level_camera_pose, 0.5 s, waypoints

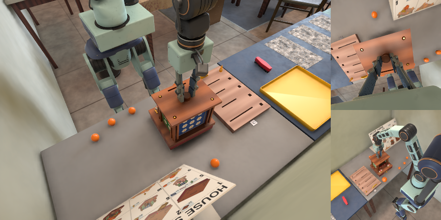R 50 439 378, 0 100 0, -88 0 -48, 29. Base. Camera 629, -3 81 58, 100 4 0
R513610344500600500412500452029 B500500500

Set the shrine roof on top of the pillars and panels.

R513613344500600500412500452000
